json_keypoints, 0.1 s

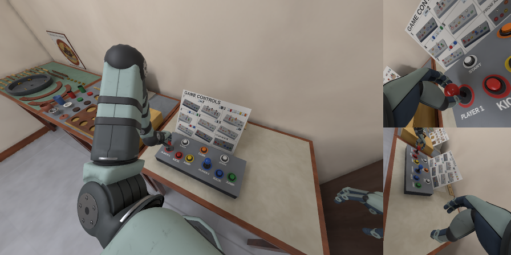R 392 -258 1133, 0 0 -100, 65 76 0, 53, tips 13 6 105, 20 72 105, 5 72 105, -8 34 55. L 363 392 915, 0 0 -100, -92 -40 0, 29, tips 18 -18 105, 20 -60 105, 4 -59 106, -8 -36 47. Base. Head 36 49. Camera 116 45 1519, 53 39 -76, 59 -81 0
{"right": {"points": [391.8, -258.4, 1252.9, 368.1, -285.8, 1132.7, 415.4, -229.8, 1133.0], "thumb": [12.7, 6.0, 104.5], "index": [20.0, 71.7, 105.3], "middle": [5.3, 71.9, 105.2], "ring": [-8.2, 33.7, 55.1]}, "left": {"points": [362.9, 392.2, 1035.1, 340.3, 382.1, 915.2, 385.1, 401.7, 915.1], "thumb": [18.4, -17.9, 104.7], "index": [19.6, -60.2, 105.5], "middle": [4.2, -58.7, 105.7], "ring": [-8.2, -35.7, 47.0]}, "base": [0.0, 0.0, 0.000], "head": [0.630, 0.858]}

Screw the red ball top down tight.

{"right": {"points": [392.0, -258.4, 1252.8, 368.3, -285.8, 1132.6, 415.5, -229.9, 1132.9], "thumb": [12.6, 6.1, 104.5], "index": [20.0, 71.9, 105.3], "middle": [5.2, 72.1, 105.3], "ring": [-8.2, 33.7, 54.8]}, "left": {"points": [362.8, 392.4, 1039.6, 339.8, 382.2, 919.7, 385.2, 401.7, 919.5], "thumb": [16.3, -17.4, 104.7], "index": [19.6, -60.7, 105.5], "middle": [4.2, -59.6, 105.6], "ring": [-8.2, -35.3, 47.3]}, "base": [0.0, -0.1, 0.000]}
